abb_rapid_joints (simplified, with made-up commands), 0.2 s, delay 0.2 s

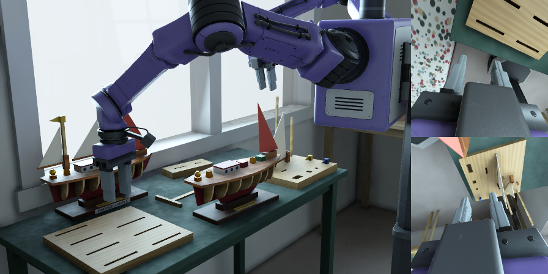R joints 142 38 40 113 -34 -97 4, 444 -235 373, -6 -26 -97, 97 -22 0, 34. L joints 136 62 13 92 -49 -67 30, 477 480 212, 0 0 -100, 4 -100 0, 45. Torso joints 833. Base. Camera -268 1235 598, 53 -81 -24, -84 -55 -2
T_ROB_R: MoveAbsJ [142.0,37.6,40.2,112.9,-33.6,-96.9,4.5], v10, fine, tool0;
T_ROB_R: g_MoveTo 33.6;
T_ROB_L: MoveAbsJ [135.6,62.0,13.1,91.6,-49.2,-66.5,29.6], v10, fine, tool0;
T_ROB_L: g_MoveTo 44.5;
Set_torso [832.9];
Set_base [0.0,0.0,0.0];

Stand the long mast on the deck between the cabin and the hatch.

T_ROB_R: MoveAbsJ [141.2,53.6,35.8,106.7,-42.6,-98.9,-11.0], v400, fine, tool0;
T_ROB_L: MoveAbsJ [135.7,62.0,13.1,91.7,-49.3,-66.6,29.7], v10, fine, tool0;
